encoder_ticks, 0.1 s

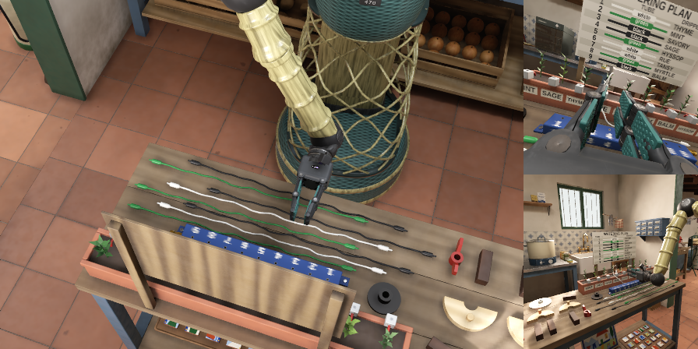R joints 117 9 26 115 13 89 153, 836 -96 961, 99 -14 -4, -14 -99 -1, 24. Torso joints 643. Base. Camera 1556 -59 2308, -51 -10 -85, -18 98 0
3375,2147,2346,3352,2193,3060,3786,24,643,0,0,2048

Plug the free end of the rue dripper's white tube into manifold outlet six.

3393,2156,2346,3400,2195,3091,3790,24,644,0,0,2048
